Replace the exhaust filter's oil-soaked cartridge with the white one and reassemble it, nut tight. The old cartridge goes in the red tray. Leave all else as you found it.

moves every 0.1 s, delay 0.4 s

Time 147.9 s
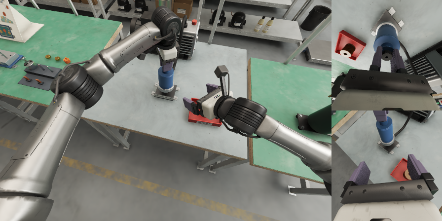C562 R528599321454554571584500555094e618592247 L501607362500600500471500596024e438578313

L500500500500554500500
L500500500500554500500
L500500500500554500500
L500500500500553500500
L500500500500554500500
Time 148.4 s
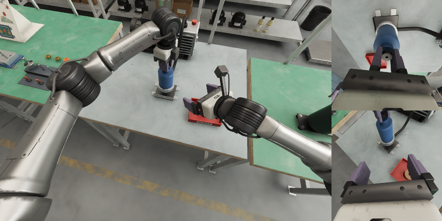C562 R528599321454554571584500555094e618592247 L501607362500600500557500582024e437575313

L500500500500554500500
L500500500500554500500
L500500500500554500500
L500500500500554500500
L500500500500553500500
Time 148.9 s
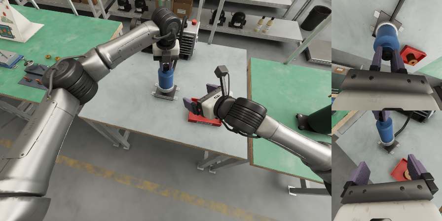C562 R528599321454554571584500555094e618592247 L501607361500600500600500493024e436573314

L500500500500553500500
L500500500500554500500
L500500500500554500500
L500500500500554500500
L500500500500554500500
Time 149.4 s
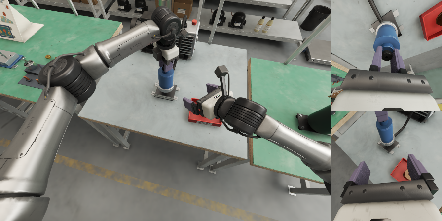C562 R528599321454554571584500555094e618592247 L501607361500600500546500411024e435571314

L500500500500554500500
L500500500500554500500
L500500500500554500500
L500500500500554500500
L500500500500554500500
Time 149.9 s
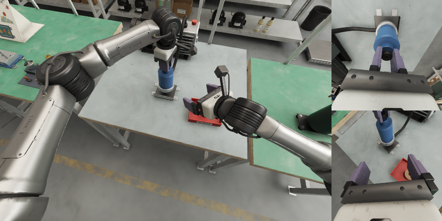C562 R528599321454554571584500555094e618592247 L501607362500600500448500414024e435569314

L500500500500554500500
L500500500500554500500
L500500500500552500510
L500500500500541500500
L500500500500526500500
